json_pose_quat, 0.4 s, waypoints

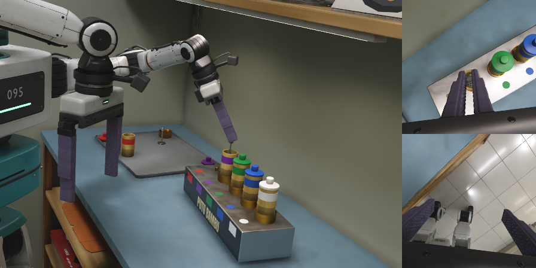R 424 -121 260, 0 0 -100, 0 -100 0, 128. L 502 446 218, 45 16 -88, 34 -94 0, 11. Base. Camera 911 -870 637, -34 89 -29, 92 38 9
{"right": {"position": [0.424, -0.121, 0.260], "rotation": [0.000, -1.000, 0.000, 0.000], "gripper": 0.128}, "left": {"position": [0.502, 0.446, 0.218], "rotation": [0.043, -0.955, -0.168, -0.242], "gripper": 0.011}, "base": [0.000, 0.000, 0.000]}

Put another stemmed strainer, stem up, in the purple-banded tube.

{"left": {"position": [0.502, 0.446, 0.192], "rotation": [0.042, -0.955, -0.168, -0.242], "gripper": 0.000}}
